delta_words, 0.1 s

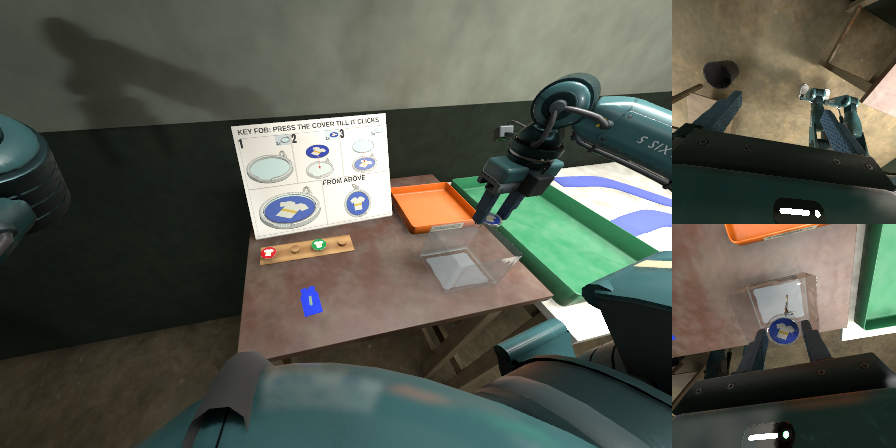R 315 295 344, -1 100 0, 97 1 23, 47. L -539 169 65, 0 100 0, 94 0 34, 110. Base. Head -20 43. Camera 470, 0 68 73, 100 0 0

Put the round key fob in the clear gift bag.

R right 1 down 31 near 2 cw 1 close 3 L right 0 B500500500
